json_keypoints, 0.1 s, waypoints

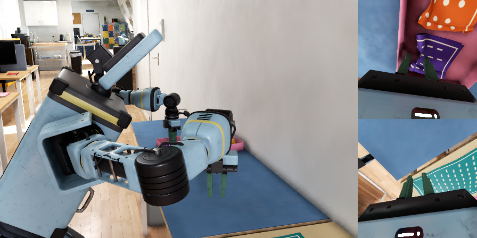R 437 -308 126, -1 -1 -100, 94 -35 0, 24. L 470 441 30, -1 0 -100, 12 -99 0, 34. Base. Camera 129 -1171 589, 22 94 -26, 97 -23 -1
{"right": {"points": [438.2, -306.3, 245.7, 416.9, -300.2, 125.8, 458.0, -315.5, 125.7]}, "left": {"points": [471.0, 441.3, 149.8, 473.4, 414.3, 29.8, 466.8, 468.0, 29.8]}, "base": [0.0, 0.0, 0.000]}

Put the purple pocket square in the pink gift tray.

{"right": {"points": [437.7, -306.6, 245.7, 416.9, -300.5, 125.7, 458.1, -315.6, 125.8]}, "left": {"points": [474.3, 445.2, 181.3, 476.8, 418.2, 61.3, 470.1, 471.9, 61.3]}, "base": [0.1, 0.9, 0.000]}
